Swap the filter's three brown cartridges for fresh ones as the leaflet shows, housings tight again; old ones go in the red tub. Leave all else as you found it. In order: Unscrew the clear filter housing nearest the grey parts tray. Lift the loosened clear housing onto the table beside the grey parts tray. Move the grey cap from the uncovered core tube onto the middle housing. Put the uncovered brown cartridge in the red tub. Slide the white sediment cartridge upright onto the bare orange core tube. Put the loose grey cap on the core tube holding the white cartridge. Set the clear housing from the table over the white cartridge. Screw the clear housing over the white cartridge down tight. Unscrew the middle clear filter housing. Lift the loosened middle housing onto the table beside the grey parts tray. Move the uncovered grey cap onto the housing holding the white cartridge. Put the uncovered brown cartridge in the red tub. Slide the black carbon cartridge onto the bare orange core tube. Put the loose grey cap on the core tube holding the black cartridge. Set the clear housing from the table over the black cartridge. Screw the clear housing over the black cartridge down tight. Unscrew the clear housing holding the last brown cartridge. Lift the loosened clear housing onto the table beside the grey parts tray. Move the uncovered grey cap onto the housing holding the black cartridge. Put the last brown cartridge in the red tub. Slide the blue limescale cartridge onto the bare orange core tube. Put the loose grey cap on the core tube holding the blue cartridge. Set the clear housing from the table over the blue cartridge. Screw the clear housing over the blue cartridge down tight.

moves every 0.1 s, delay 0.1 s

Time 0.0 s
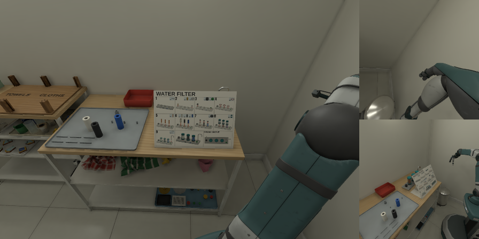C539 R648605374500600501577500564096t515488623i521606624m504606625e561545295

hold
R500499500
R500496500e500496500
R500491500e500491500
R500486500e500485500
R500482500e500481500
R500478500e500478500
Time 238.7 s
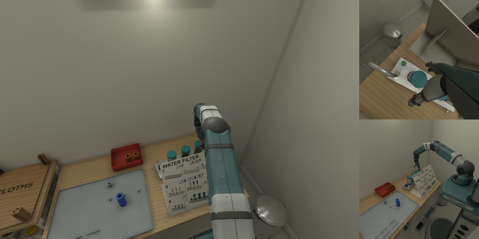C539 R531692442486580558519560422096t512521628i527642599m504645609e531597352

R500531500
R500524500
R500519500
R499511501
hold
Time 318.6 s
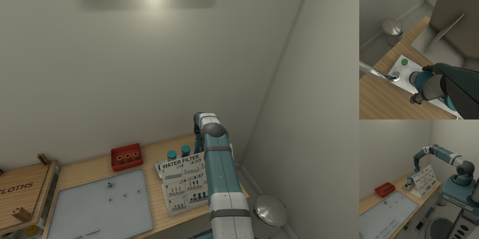C539 R532703441486580559519560423093t512528627i526629612m504642612e531602353

Rt500496500
Rt501500500i500503498
Rt501501500
Rt500499500
R500500500500498500500t499497500i500503497
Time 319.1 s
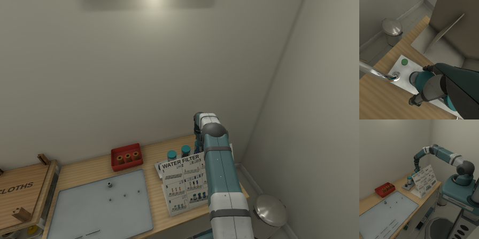C539 R532703441486580559519560422096t513524628i525630610m504645610e531602353

R497497499500487500500t499497500
R493494498500472500500t499497500i501503497
R491493496500456500500t500498500i501503497
R491495494500445500500
R493497491500439500500
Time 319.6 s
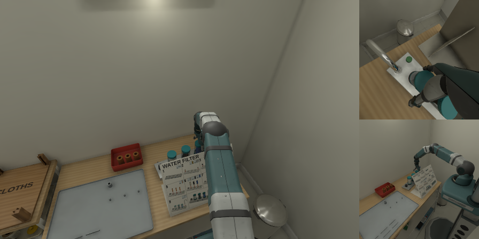C539 R528700440461580546551560439096t512521628i525630611m504645610e532599352

R495499490500438500500
R497499489500437500500
R499500489500437500500
R502500489500437500500
R505500489500438500500
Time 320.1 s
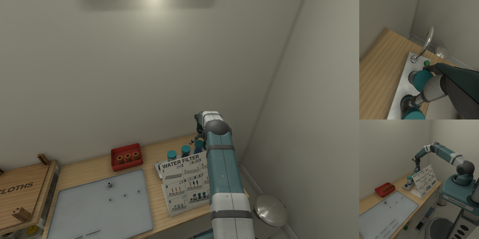C539 R526700432441580486578560518096t512520628i525630611m504645610e534599352

R507500490500438500500
R508500492500437500500
R510500494500437500500
R511499497500437500500
R511500499500438500500
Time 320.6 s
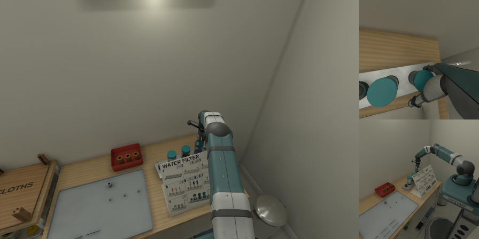C539 R532700426486580442519560578096t512520628i525630611m504645610e535603353

R511500501500437500500
R511500504499438500500
R510500506499437500500
R508500508500438500500
R506499510500438500500
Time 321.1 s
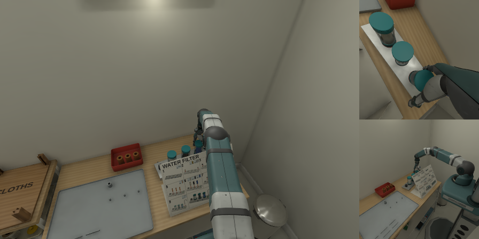C539 R539700429546580461439560551096t512520628i525630611m504645610e533609354

R503499511500437500500
R501500511500437500500
R499500511500438500500
R497500510500437500500
R494502510500437500500
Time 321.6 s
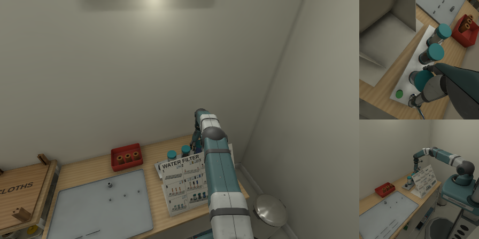C539 R540700437555580524427560468096t512520628i525630611m504645610e531607354

R492505509500439500500
R492506507500447500500
R493505505500458500500
R496503503500475500500
hold
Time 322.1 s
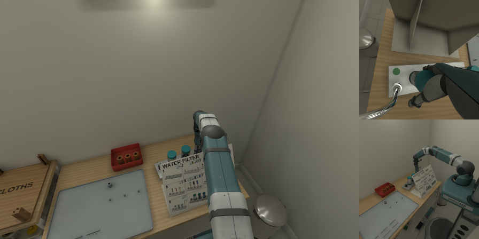C539 R535702442515580558481560422096t512520628i525630611m504645610e531606354

R500500500
hold
Rt503496500i498498502m500493505
Rt503497500i498493505m500492506
Rt500495500i498493505m500492506
